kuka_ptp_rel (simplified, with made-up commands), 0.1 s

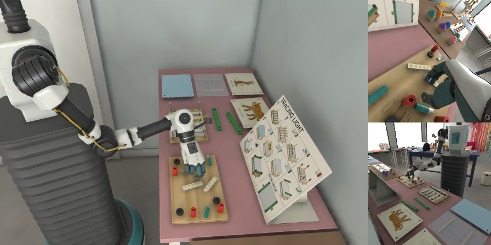R joints 20 2 78 -37 -97 86, 463 -353 48, 0 -2 -100, -3 -100 2, 26, tips 15 26 124, 24 67 126, 6 68 125, -10 40 66, -21 39 59. Torso joints 448. Base. Camera 105 -1029 906, 32 71 -62, 91 -41 1

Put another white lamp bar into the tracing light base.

PTP_REL {A1 -0.87, A2 0.98, A3 1.19, A4 0.93, A5 -0.19, A6 -0.28}
GRIP(26.7)
